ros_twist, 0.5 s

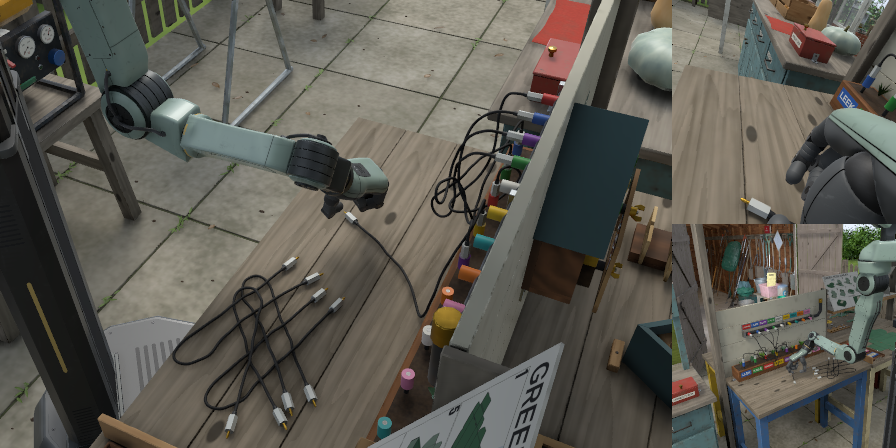R 495 -176 64, -4 26 -96, 95 31 5, 20, tips 22 29 129, 22 84 131, 8 52 90, -13 49 80. Base. Camera 163 -1175 980, 21 70 -68, 96 -29 0

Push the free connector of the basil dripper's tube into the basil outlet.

twist: {linear: {x: 0.002, y: 0.000, z: -0.046}, angular: {x: 0.04, y: 0.07, z: -0.01}}
gripper: {position: 0.020}
thumb: {thumb_x: 0.000, thumb_y: 0.000, thumb_z: 0.000}
index: {index_x: 0.000, index_y: 0.000, index_z: 0.000}
middle: {middle_x: 0.000, middle_y: 0.000, middle_z: 0.000}
ring: {ring_x: 0.000, ring_y: 0.000, ring_z: 0.000}
cmd_vel: {linear: {x: 0.000, y: 0.000}, angular: {z: 0.000}}
